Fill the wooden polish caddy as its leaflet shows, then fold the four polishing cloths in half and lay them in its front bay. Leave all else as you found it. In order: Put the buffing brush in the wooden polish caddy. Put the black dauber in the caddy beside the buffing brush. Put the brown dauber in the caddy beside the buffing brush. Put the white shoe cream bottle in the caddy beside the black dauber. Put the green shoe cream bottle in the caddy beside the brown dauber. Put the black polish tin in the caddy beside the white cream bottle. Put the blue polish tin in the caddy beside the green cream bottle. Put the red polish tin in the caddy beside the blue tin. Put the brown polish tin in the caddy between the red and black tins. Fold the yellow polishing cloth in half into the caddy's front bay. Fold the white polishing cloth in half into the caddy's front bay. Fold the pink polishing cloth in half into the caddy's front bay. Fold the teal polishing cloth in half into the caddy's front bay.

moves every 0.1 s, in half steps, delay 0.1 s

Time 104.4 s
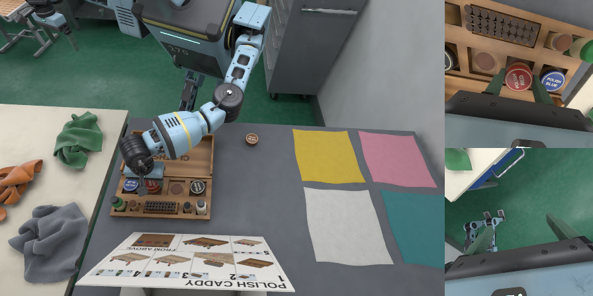C556 R342644469500600501408500539110e340617540 L447683331500600500400500503053e509627377

L501510498
L500510500
L500510500
L500510500
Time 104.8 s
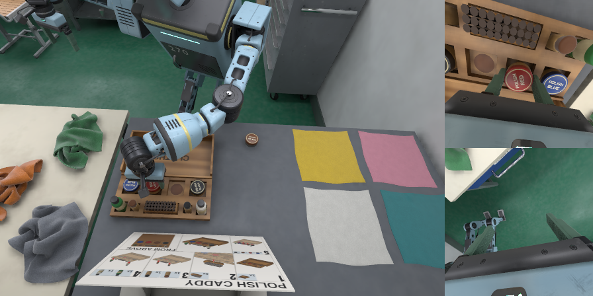C556 R342644469500600501408500539110e340617540 L447685331500600500400500503053e509628377

hold
L499502502
hold
hold
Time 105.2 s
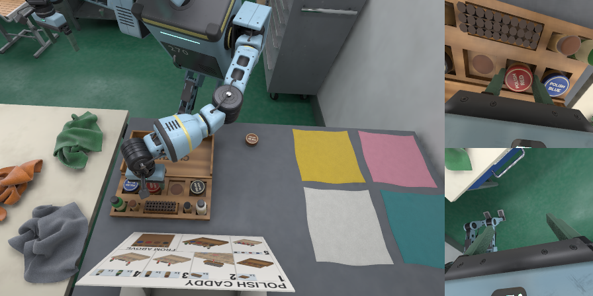C556 R342644469500600501408500539110e340617540 L447686331500600500400500503053e509628377

hold
L500500500500498500510
L500500500500498500509
hold
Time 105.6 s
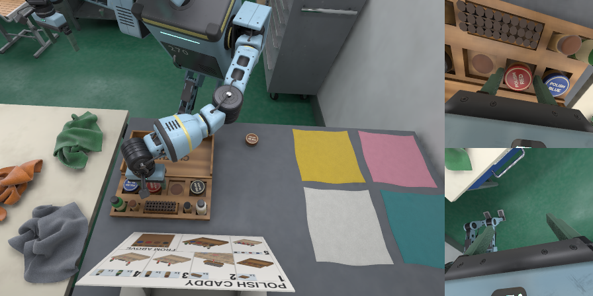C556 R342644469500600501408500539110e340617540 L447686331500600500400500502062e509628377

hold
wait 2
L500488500
L502472501
L506448502
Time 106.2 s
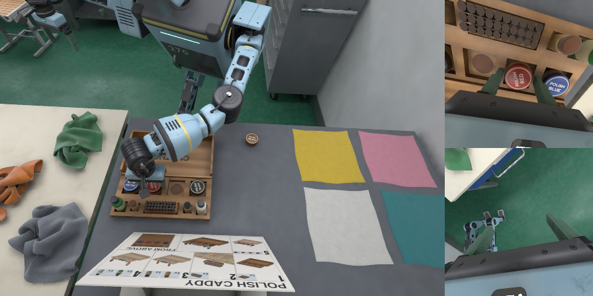C556 R342644469500600501408500539110e340617540 L447684331500600500400500502062e510627377

L515436507
L539448523e562474485
L565476539501500498503
L580492546
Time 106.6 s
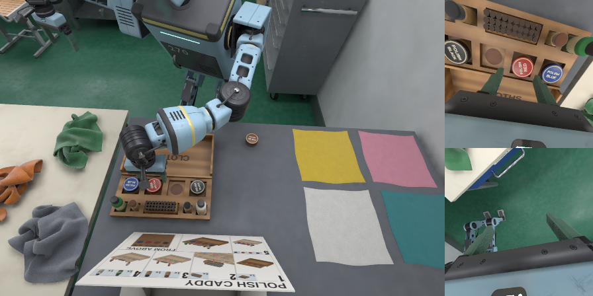C556 R342644469500600500408500539110e340616540 L453673334500600500400500502063e522623374

L583500549502500501500
L584500551
L584500551e600502510
L584500551e596496515
